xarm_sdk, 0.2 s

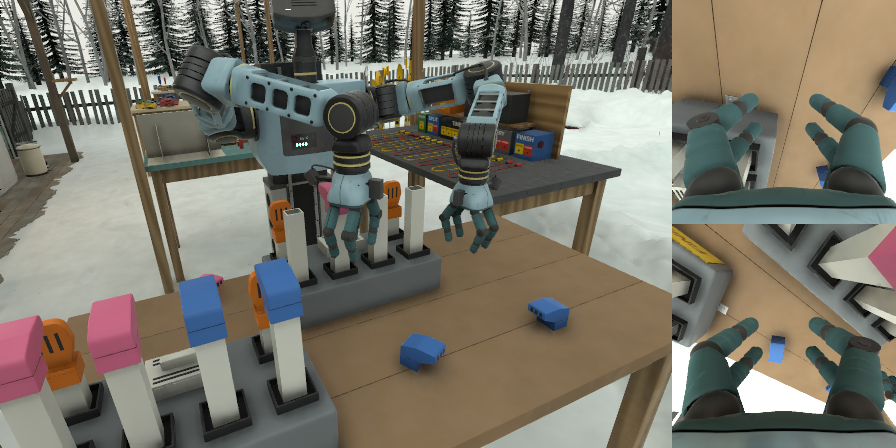R 558 -105 195, 0 0 -100, -60 80 0, 51, tips 19 -34 131, 19 34 131, -19 34 131, -19 -34 131. L 502 197 111, -1 0 -100, 98 18 -1, 52, tips 19 34 131, 19 -34 131, -19 -34 131, -19 34 131. Base. Camera 1123 -363 505, -85 34 -40, 39 92 -4
right.set_servo_cartesian([558.2, -105.0, 195.5, 180.0, -0.3, -143.0])
right.set_gripper_position(391)
right.move_thumb(18.7, -34.0, 131.1)
right.move_index(18.6, 33.6, 130.9)
right.move_middle(-18.6, 33.6, 130.9)
right.move_ring(-18.6, -33.6, 130.6)
left.set_servo_cartesian([501.5, 196.9, 111.2, -179.7, -0.2, 100.3])
left.set_gripper_position(396)
left.move_thumb(18.5, 33.9, 131.0)
left.move_index(18.6, -34.2, 130.9)
left.move_middle(-18.6, -34.2, 130.9)
left.move_ring(-18.6, 33.9, 131.1)
base.move(0.0, 0.0, 0.0)

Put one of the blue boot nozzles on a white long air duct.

right.set_servo_cartesian([558.6, -105.8, 195.0, 180.0, -0.3, -143.0])
right.set_gripper_position(392)
right.move_thumb(18.7, -33.7, 131.1)
right.move_index(18.6, 33.7, 131.0)
right.move_middle(-18.6, 33.7, 131.0)
right.move_ring(-18.6, -33.2, 130.7)
left.set_servo_cartesian([502.1, 196.3, 111.1, -179.7, -0.2, 100.2])
left.set_gripper_position(400)
left.move_thumb(18.6, 34.2, 131.0)
left.move_index(18.6, -34.6, 130.9)
left.move_middle(-18.6, -34.0, 131.5)
left.move_ring(-18.6, 33.9, 131.2)
base.move(16.6, 19.5, -1.2)
